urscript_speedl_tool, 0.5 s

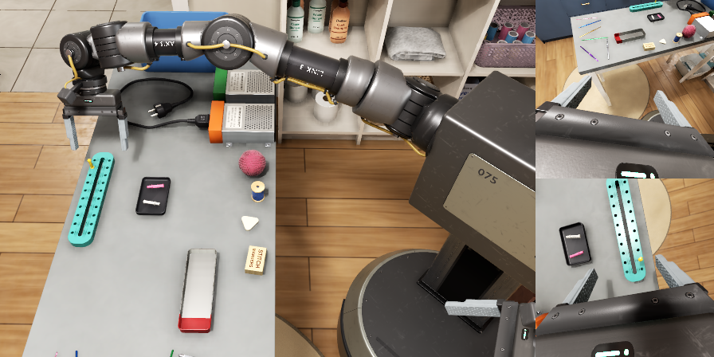R -374 813 721, 0 89 -46, -100 1 2, 102. L 258 686 237, -76 58 27, 45 18 87, 110. Camera 1675, 0 79 61, 100 0 0

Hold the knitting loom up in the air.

speedl(in_tool([-0.006, -0.001, 0.012, 0.00, 0.00, 0.00]), a=5) # right
rq_move(19) # right
speedl(in_tool([0.000, 0.000, 0.000, 0.00, 0.00, 0.00]), a=5) # left
rq_move(0) # left
